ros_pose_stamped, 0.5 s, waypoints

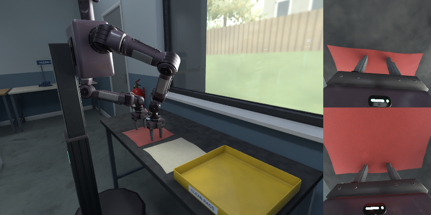R 335 -162 15, 0 0 -100, 100 1 0, 55. L 331 60 15, 0 0 -100, 100 2 0, 56. Base. Camera -190 -1076 526, 51 81 -28, 84 -54 -5
right_pose: {position: {x: 0.3348, y: -0.1623, z: 0.0146}, orientation: {x: -0.704, y: -0.711, z: 0.000, w: 0.002}}
right_gripper: {position: 0.0551}
left_pose: {position: {x: 0.3314, y: 0.0602, z: 0.0151}, orientation: {x: 0.702, y: 0.713, z: -0.002, w: 0.001}}
left_gripper: {position: 0.0557}
base: {forward: 0.0000, left: 0.0000, turn_left: 0.000}

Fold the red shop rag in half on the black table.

right_pose: {position: {x: 0.3328, y: -0.1621, z: 0.0109}, orientation: {x: -0.703, y: -0.711, z: 0.000, w: 0.001}}
right_gripper: {position: 0.0370}
left_pose: {position: {x: 0.3293, y: 0.0604, z: 0.0110}, orientation: {x: 0.701, y: 0.713, z: -0.003, w: 0.000}}
left_gripper: {position: 0.0479}
base: {forward: 0.0000, left: -0.0001, turn_left: 0.000}
